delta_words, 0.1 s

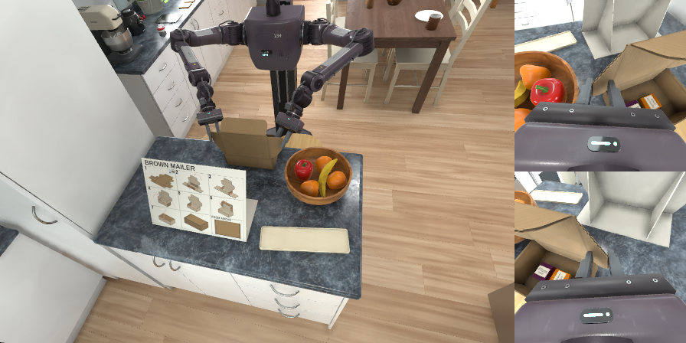R -297 827 850, 15 58 -80, -98 -1 -19, 27. L -14 826 780, -51 57 -64, -78 0 63, 28. Base. Camera 1885, -10 79 61, 99 13 0

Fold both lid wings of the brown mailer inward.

R right 15 up 1 away 7 cw 9 close 1 L left 8 up 1 away 13 ccw 9 close 1 B500500500
